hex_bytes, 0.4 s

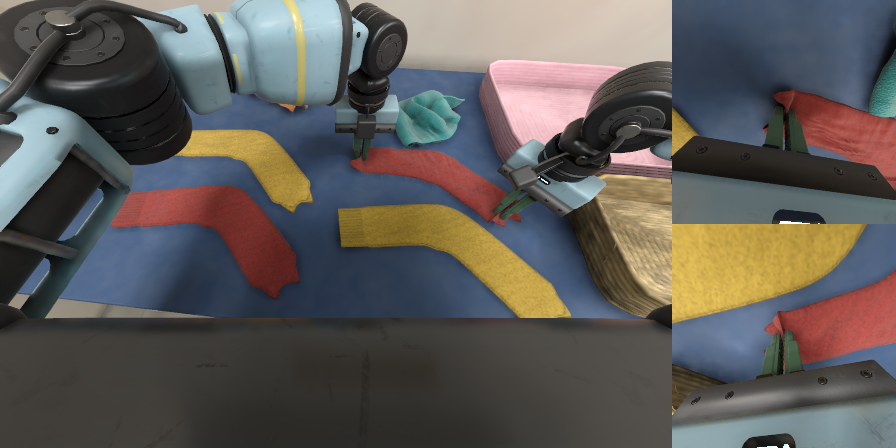R 321 361 230, -1 100 1, -59 -1 81, 5. L 55 361 379, 1 100 0, 100 -1 -2, 5. Base. Head 0 61. Camera 375, 0 87 48, 100 0 0

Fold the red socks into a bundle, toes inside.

80982A800800800800F227FF82C80081A8027FFFFF800800800800800
